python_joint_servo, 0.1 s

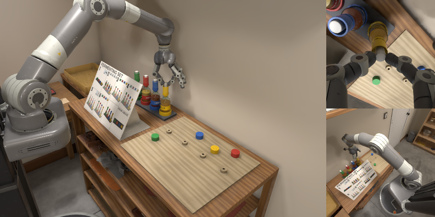R joints -31 47 -14 70 -11 74 34, 698 252 216, 4 -3 -100, 79 -61 5, 14, tips 0 -20 175, 30 94 176, 0 18 177, -30 95 176. Torso joints 810. Base. Camera 140 -897 796, 37 78 -50, 91 -42 1
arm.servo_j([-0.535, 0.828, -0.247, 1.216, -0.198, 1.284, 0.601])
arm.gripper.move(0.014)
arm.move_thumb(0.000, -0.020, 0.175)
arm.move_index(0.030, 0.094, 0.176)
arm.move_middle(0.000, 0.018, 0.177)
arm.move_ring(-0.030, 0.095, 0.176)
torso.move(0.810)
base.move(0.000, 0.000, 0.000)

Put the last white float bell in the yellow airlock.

arm.gripper.move(0.019)
arm.move_thumb(0.000, -0.023, 0.175)
arm.move_middle(0.000, 0.020, 0.177)
arm.move_ring(-0.030, 0.094, 0.176)
